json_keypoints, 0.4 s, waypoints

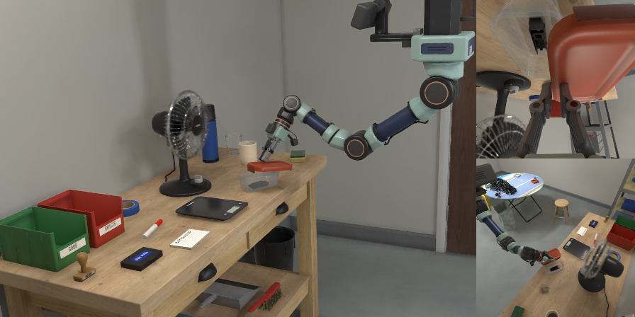R 629 91 946, 31 55 -77, -86 51 1, 11. Base. Camera -330 2019 1574, 47 -84 -28, -88 -47 -6
{"arm": {"points": [591.1, 24.5, 1039.1, 642.1, 83.0, 946.2, 615.1, 98.9, 946.7]}, "base": [0.0, 0.0, 0.000]}

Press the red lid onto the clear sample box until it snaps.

{"arm": {"points": [634.2, -24.1, 1029.8, 689.1, 46.6, 948.7, 665.5, 60.3, 949.2]}}
